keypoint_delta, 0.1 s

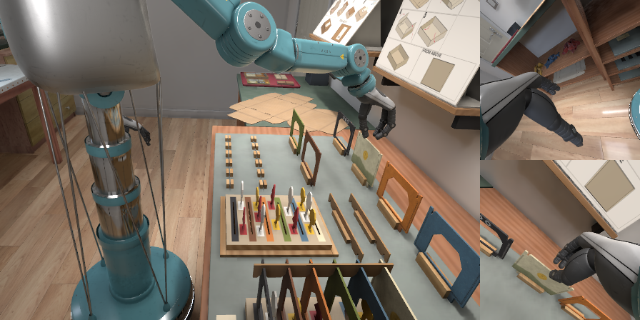R 376 323 762, 6 100 0, 100 -6 5, 15, tips 15 32 124, 21 62 126, 4 62 125. L -413 599 1153, -1 100 -1, -84 -1 -54, 96, tips 15 12 123, 21 -106 124, 4 -106 125. Base. Camera 1317, 3 49 87, 100 -5 0

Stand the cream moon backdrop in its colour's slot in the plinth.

R500501500497500500506499501t500500500i500501501m500500500 L500500500 B500500500
